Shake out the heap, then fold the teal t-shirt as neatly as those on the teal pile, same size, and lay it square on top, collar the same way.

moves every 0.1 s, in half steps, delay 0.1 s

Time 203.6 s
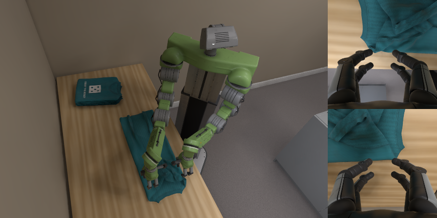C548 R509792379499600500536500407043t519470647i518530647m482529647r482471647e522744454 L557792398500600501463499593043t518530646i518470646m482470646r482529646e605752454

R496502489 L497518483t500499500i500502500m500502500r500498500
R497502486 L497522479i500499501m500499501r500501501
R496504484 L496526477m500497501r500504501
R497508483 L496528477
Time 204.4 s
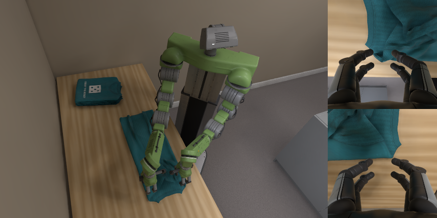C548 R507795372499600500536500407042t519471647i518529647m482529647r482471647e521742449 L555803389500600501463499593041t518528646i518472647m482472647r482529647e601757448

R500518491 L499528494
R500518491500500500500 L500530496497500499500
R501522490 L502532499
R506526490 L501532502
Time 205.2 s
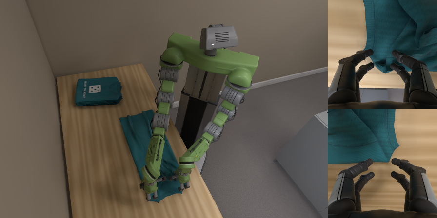C548 R509807368500600501536501407042t519471647i518529647m482529647r482471647e521743444 L555816387500600500463500593041t518528646i518471647m482472647r482529647e602764448

R521524504 L522510506
R523520508 L529506507
R520514507 L526500506
R516510507 L522500506
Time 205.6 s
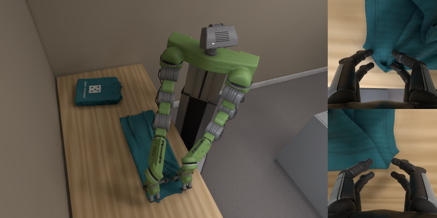C548 R513812368500600500536501407042t519471647i518529647m482529647r482471647e523744445 L560818388500600500463500593041t518528646i518471647m482472647r482529647e604765450

L511500503
R502500503
hold
hold
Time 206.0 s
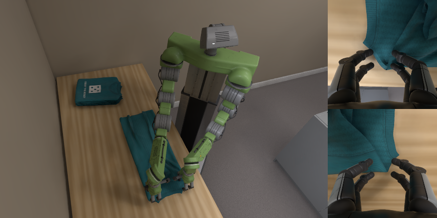C548 R514813368499600500536500407042t519471647i518529647m482529647r482471647e524745445 L562819388500600500463500593041t518528646i518471647m482472647r482529647e606766451

L501498502
R502498503e499488498
R505502504e501490502
R508504507e504498502 L502498503
R510510510e504510507 L501502506500502500500
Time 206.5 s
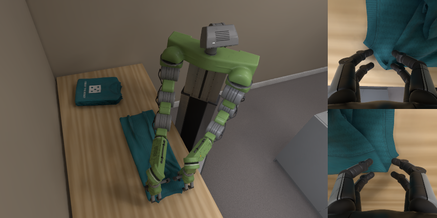C548 R515813368500600500536500407042t519471647i518529647m482529647r482471647e524744445 L562818388500600500463500593041t518528646i518471647m482472647r482529647e606765451

R512510509499500498500 L501500506
R510512510 L501500506
R507514508 L501500506
R497512502 L501504506
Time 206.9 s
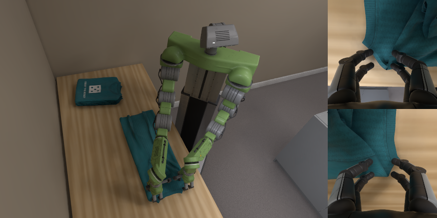C548 R517816370500600500536500407042t519471647i518529647m482529647r482471647e525747447 L562819389500600500464500593041t518528646i518471647m482472647r482529647e606765452

R488512500 L500504504
R486512499 L498506505
R490514499 L498506504
R494510501 L499506503
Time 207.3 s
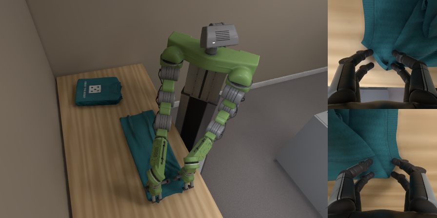C548 R515819370500600500536500407042t519471647i518529647m482529647r482471647e524747446 L562820389500600500464500593041t518528646i518471647m482472647r482529646e606765452

R498508504 L501504502
hold
R499504503t500500499 L501504502
hold
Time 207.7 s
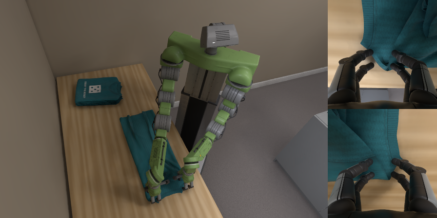C548 R514820370500600500536500407041t519472647i518529647m482529647r482472646e524747446 L562820390500600500464500593041t518528646i518471647m482472647r482528646e606766452

hold
Lt501501501r500501501
Rt500502500i500497500m500497500r500502500 Lt500498501i500503500m500503500r500498501
Rt500504501i500495500m500495500r500505500 Lt500496501i500505500m500505500r500496501
Ri500495500m500495500 Lt500495500i500505500m500505500
Rt500504500i500495500m500495500 Lt500494500i500505500m500505500r500495500
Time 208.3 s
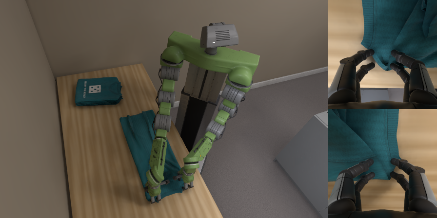C548 R514820370500600500536500407036t519474647i518526647m482525647r482474646e524747445 L562820390500600500464500593035t518526647i518475647m482475647r482527647e606766452

Rt500505500i500495500m500495500r500504500 Lt500493500i500505500m500505500r500495500
Rt500505500i500495500m500495500r500504500 Li500506500m500505500r500495500
Rt500505500i500495500m500495500r500504500 Lt500493499i500506500m500505500r500495500
Rt500505500i500495500m500495500r500504501 Lt500493499i500506500m500505500r500495500
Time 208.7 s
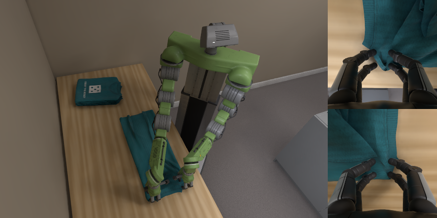C548 R514820370500600500536500407026t519478647i518520647m482520647r482478646e524747445 L562820390500600500464500593024t518520647i518480647m482481647r482522647e606766452

Rt500505500i500495500m500495500r500504501 Lt500493499i500506499m500505500r500495500
Rt500505500i500495500m500495500r500504500 Lt500494500i500507499m500505500r500495500
Rt500506500i500494500m500494500r500506500 Lt500495500i500506499m500505500r500495500
Rt500506500i500494500m500494500 Lt500495500i500506500m500505500r500495500
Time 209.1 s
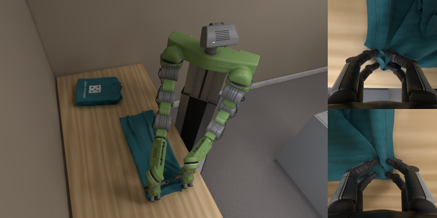C548 R514820370500600500536500407016t519483647i518515647m482515647r482481647e524747445 L562820390500600500464500593011t518513647i518485647m482486647r482518646e606766452

Rt500506500i500494500m500494500r500505500 Lt500494500i500505500m500505500r500495500
Rt500507499i500493499m500494499r500506499 Lt500494500i500505500m500506500r500495500
Rt500505499i500492499m500493499r500506500 Lt500494499i500506499m500507499r500495500
Rt500501499i500492499m500493499r500506500 Lt500494500i500506500m500508499r500499500
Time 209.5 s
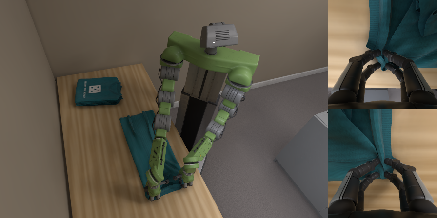C548 R514820370500600500536500407007t519488647i518511648m482509647r482485647e524747445 L562820390500600500464500593002t518507647i518490647m482490648r482515647e606766452

Ri500492498r500506499 Lt500497499i500507499m500507499r500501500
Ri500497498m500493499r500502499 Lt500498499i500503499m500507499
Rt500507497i500490495m500492496r500510496 Lt500491496i500512495m500509496r500490497
Rt500516493i500476487m500478488r500524489 L501506502500500500500t500481490i500525486m500522487r500476489
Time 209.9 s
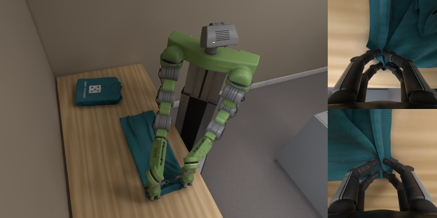C548 R514820369500600500536500407005t519487647i518508648m482506648r482485647e524747445 L562820389500600500464500593001t518507648i518490648m482496648r482515647e606766452

Rt500524487i500465478m500468478r500535480 Lt500472484i500536476m500532477r500465480
Rt500525486i500463475m500466475r500537478 Lt500471482i500539473m500534474r500464478
Rr500536478 Li500539474m500534475
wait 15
R502494499497500499500 L503494498497500499500
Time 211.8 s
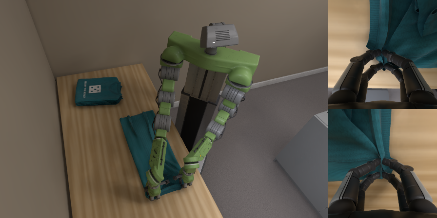C548 R514820369500600500536500407000t519490646i518506646m482504646r482488646e524747446 L562820389500600500464500593000t518506647i518491648m482497646r482513646e606766452

R504480495494500497500 L507482492494500497500
R506464490491500496500 L509466483490498494500
R507450484487502493500 L512452480487498493500
R509440479483502494500 L513440474483500494500
